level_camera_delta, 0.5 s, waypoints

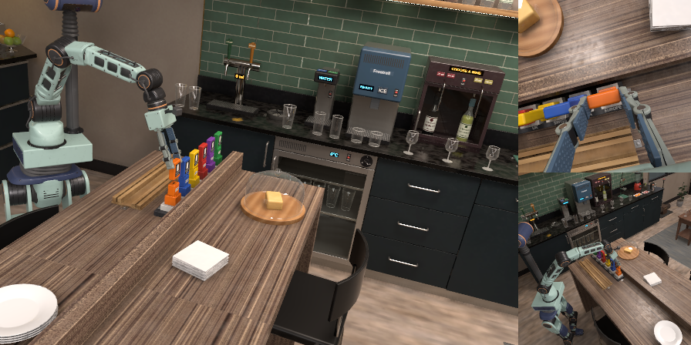R -219 637 1545, 34 93 -10, -27 0 -96, 49. Base. Camera 842, 5 39 92, 99 -12 0

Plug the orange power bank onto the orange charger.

R500511500500500500491 B500500500
